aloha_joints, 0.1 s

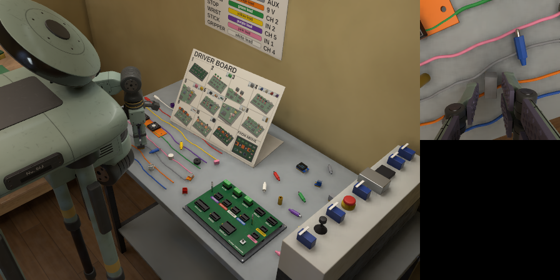R joints -114 99 67 144 66 96 -9, 431 170 49, 0 0 -100, -41 -91 0, 26. Torso joints 616. Base. Camera -153 -871 995, 51 58 -63, 74 -67 0
[-1.987, 1.733, 1.174, 2.507, 1.156, 1.667, -0.151, 0.22, 0.616, 0.000, 0.000, 0.000]

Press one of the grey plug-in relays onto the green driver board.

[-1.984, 1.712, 1.226, 2.526, 1.208, 1.649, -0.144, 0.22, 0.616, 0.000, 0.000, 0.000]
